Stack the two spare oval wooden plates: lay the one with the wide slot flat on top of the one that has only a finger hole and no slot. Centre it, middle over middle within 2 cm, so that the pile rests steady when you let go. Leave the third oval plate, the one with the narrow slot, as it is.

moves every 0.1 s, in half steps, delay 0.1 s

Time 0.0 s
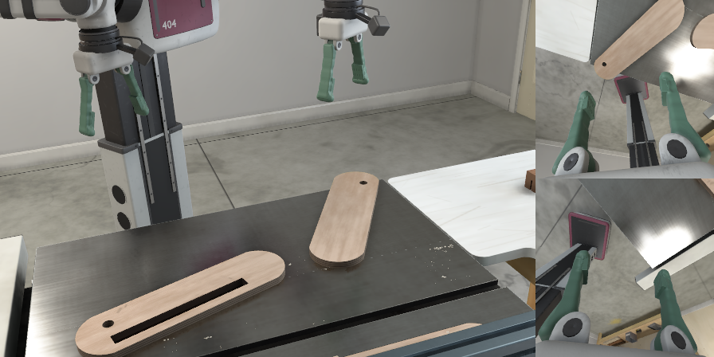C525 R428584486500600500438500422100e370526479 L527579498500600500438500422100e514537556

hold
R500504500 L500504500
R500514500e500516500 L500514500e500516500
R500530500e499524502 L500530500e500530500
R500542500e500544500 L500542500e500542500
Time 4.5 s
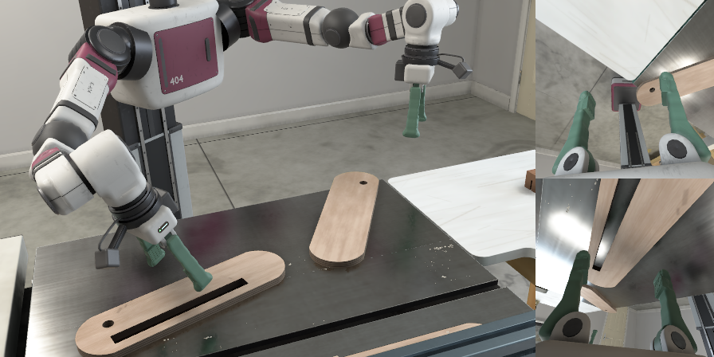C525 R460625431529593522431505572100e410586467 L565608522495600494466492406100e535567575

R514516486505522504500
R508508490503514503500
hold
R501500498500502500500
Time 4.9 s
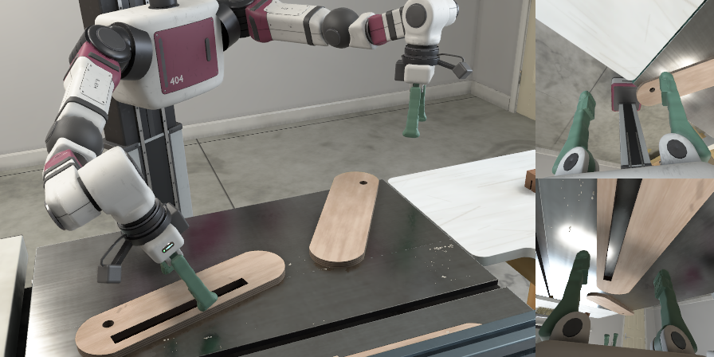C525 R463628428530593522442499582100e416584467 L565608523495600494466492406100e535567575

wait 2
R500500500
R502504501498502499500
R502508501
R502510501
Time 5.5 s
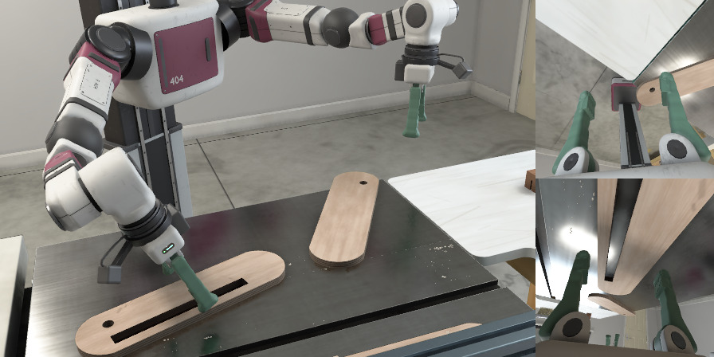C525 R463629428531593521443500582100e416585467 L565608522495600494466492406100e535567574

R502508501
R502508501
R501510503
R501510503
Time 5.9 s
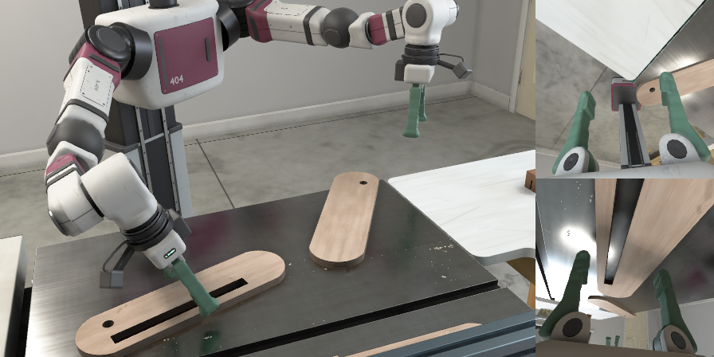C525 R463631428531593521443500582100e416586468 L565608522495600494466492406100e535567574

R502510501
R500510500
R500508500
hold
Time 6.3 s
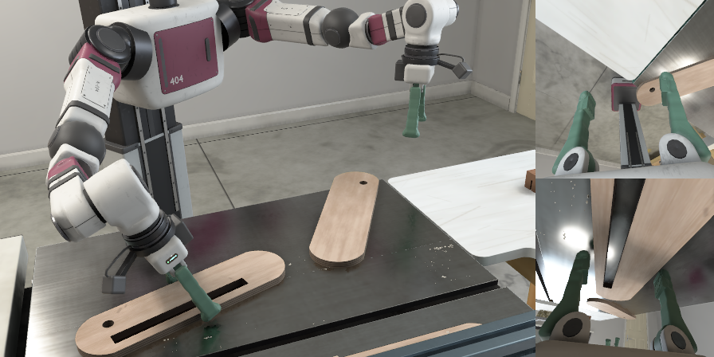C525 R464633428531593521443500582100e416587468 L565608523495600494466492406100e535567575

R499502502
R499500502500500500478
hold
hold
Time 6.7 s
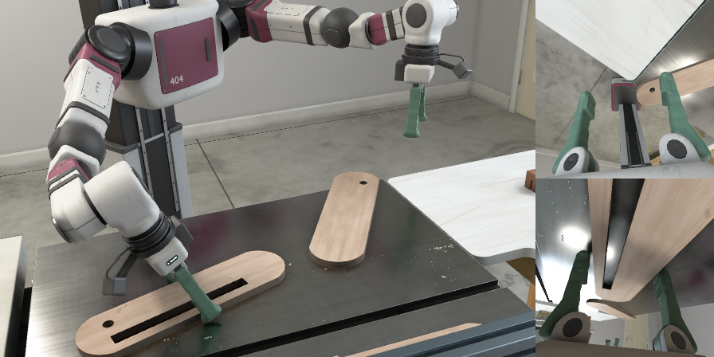C525 R464634428531593521443500582100e416587468 L565608523495600494466492406100e535567575

hold
hold
hold
hold
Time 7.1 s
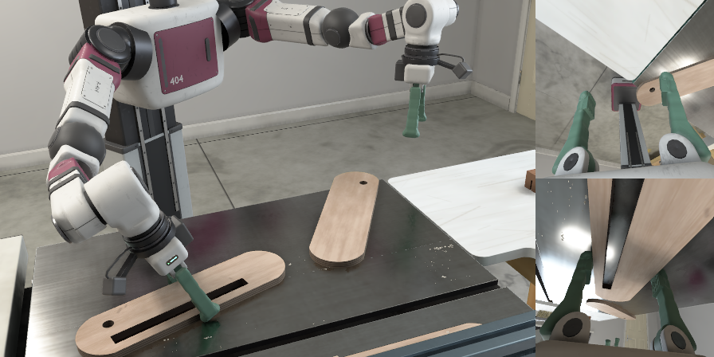C525 R464634428531593521443500582090e416587468 L565608523495600494466492406100e535567575

hold
hold
hold
hold
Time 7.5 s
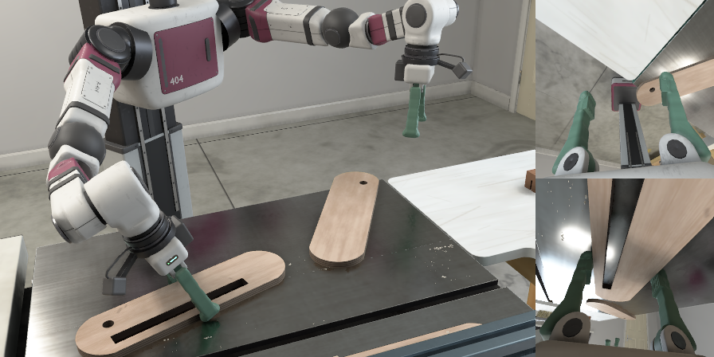C525 R464634428531593521443500582090e416587468 L565608523495600494466492406100e535567575

hold
R502492501
R503480503
R511466510500498500500
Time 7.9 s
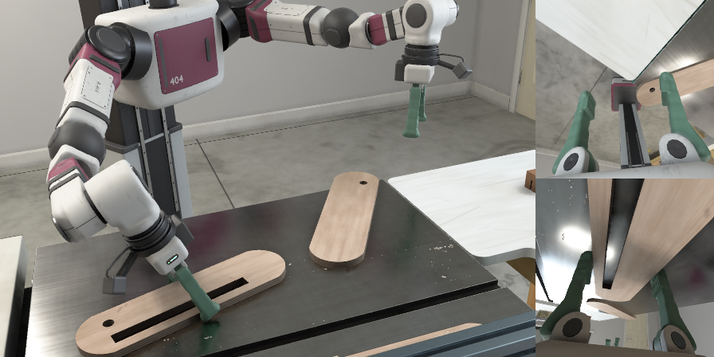C525 R464633428531593521443500582090e416587468 L565608522495600494466492406100e535567575

R522456521500492500500
R540450538500486500500
R558452551501482498500
R573460556501482498500
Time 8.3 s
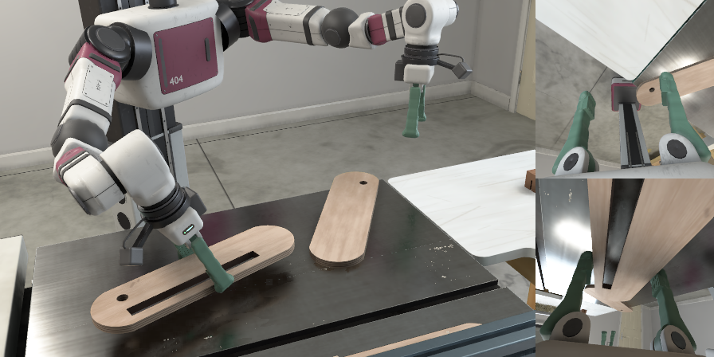C525 R472622436529593523436501577090e420586468 L565608522495600494466492406100e535567574

R583468558501482498500
R588476557501482496500
R590480556499484496500
R589486560499484496500
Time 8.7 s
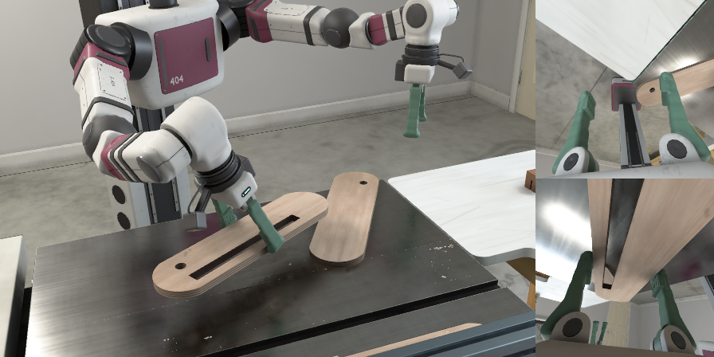C525 R489618447527592527427501569090e430585470 L565608522495600494466492406100e535567575

R585490565501482498500
R579494569501478498500
R575496574500476500500
R569500578499474502500
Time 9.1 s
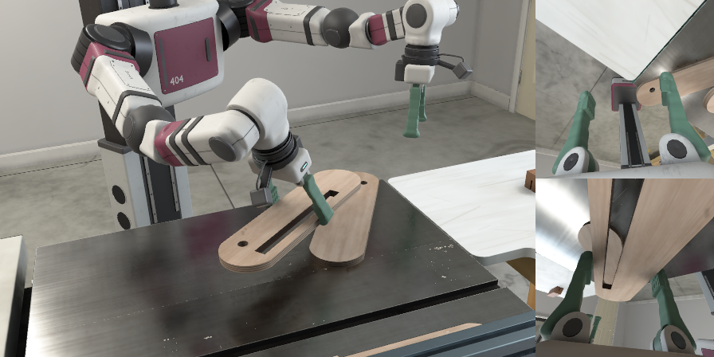C525 R507616461524592531418502557090e445584475 L565608522495600494466492406100e535567575

R563504585499470502500
R558510587499468502500
R552518585499470502500
R543526569499476502500
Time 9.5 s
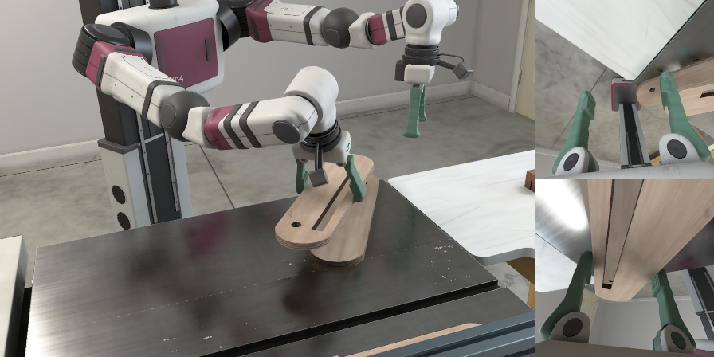C525 R521618480514593534407501537090e459582485 L565608522495600494466492406100e535567574

R535532549500484500500
R524530528501492498500
R511524510501496498500
R503512503
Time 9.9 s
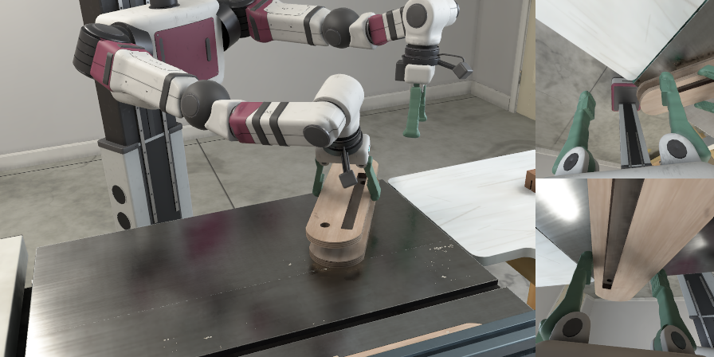C525 R528625489510593536403500526090e467580492 L566608523495600494466492406100e535567575

R500502500
hold
R498498499
hold
hold
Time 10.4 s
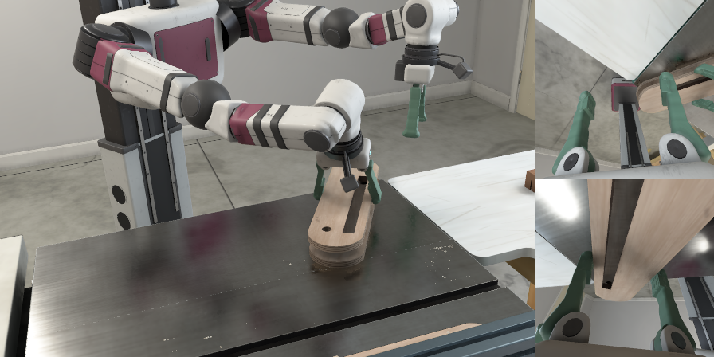C525 R528626489510593536403501526090e467580492 L565608522495600494466492406100e535567574

R500502500
R500506500
R499508502
R497510501
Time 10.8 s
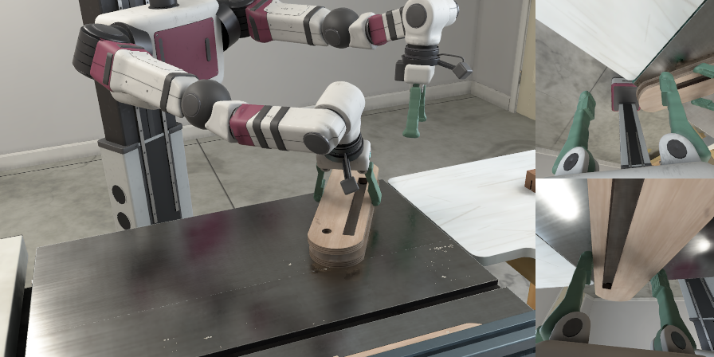C525 R528628489510593536403500526090e467580492 L565608522495600494466492406100e535567575

R498510499
R500508500
R499508502
R499508502500500500510
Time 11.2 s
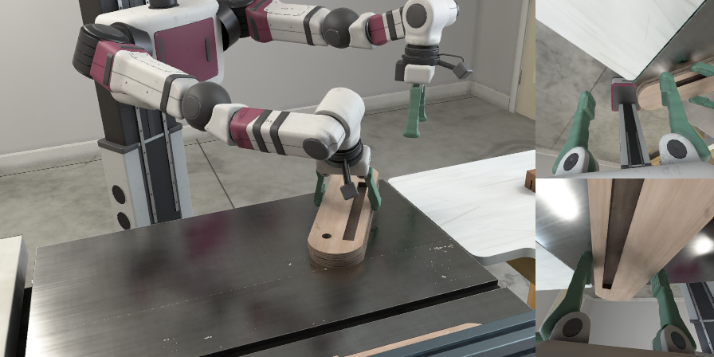C525 R528630489510593536403500526090e467581493 L565608522495600494466492406100e535567575

R500506500
hold
hold
hold
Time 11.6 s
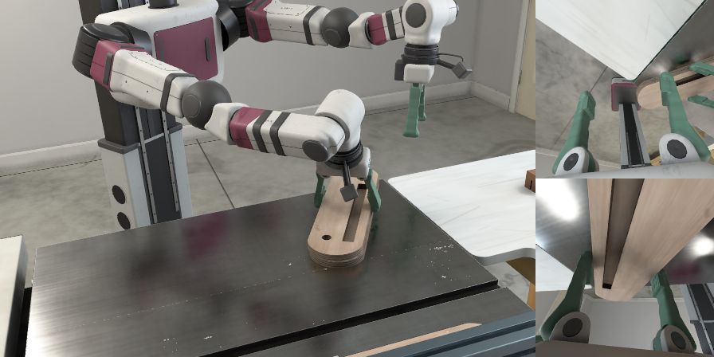C525 R528631489510593536403500526091e467580493 L565608523495600493466492406100e535567575

R500500500
hold
hold
hold
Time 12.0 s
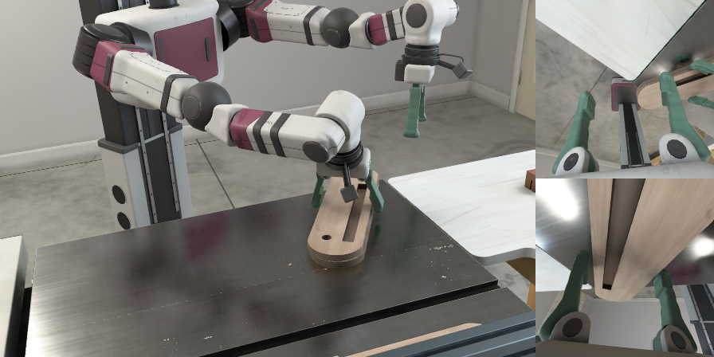C525 R528631489510593536403500526100e467581493 L565608523495600494466492406100e535567575

hold
R500486500
R498470499
R498448499
R496432501501498503500
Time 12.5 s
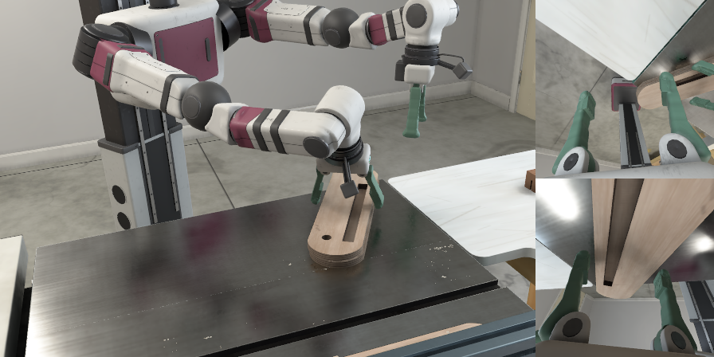C525 R528627489510593536403500526100e467579492 L565608522495600494466492406100e535567575

R493424502
R490426503503498503500
R490442503
R493462502501498503500
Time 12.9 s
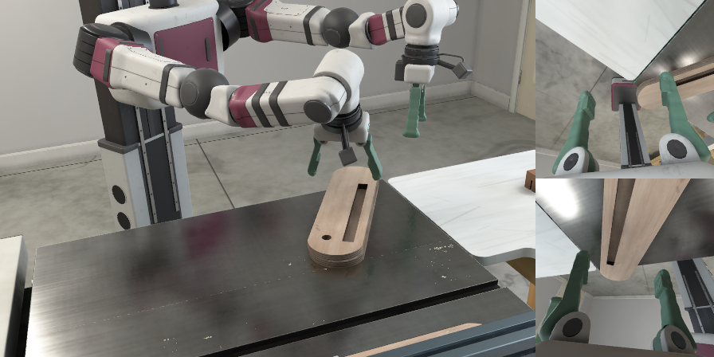C525 R526611489508592537403499525100e468572491 L565608523495600494466492406100e535567574

R497482501
hold
R500500500
hold
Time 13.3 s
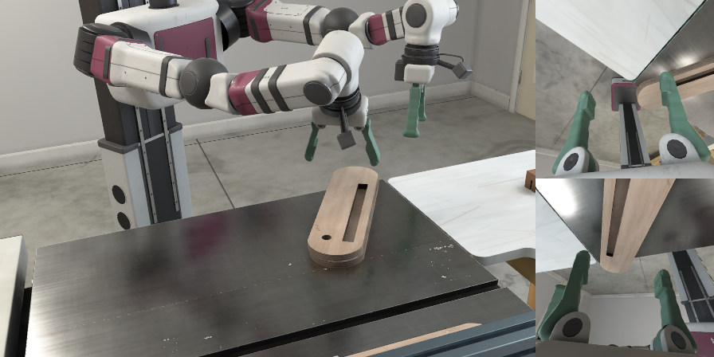C525 R526607489507592537403497524100e468570491 L565608523495600494466492406100e535567575

hold
hold
hold
hold
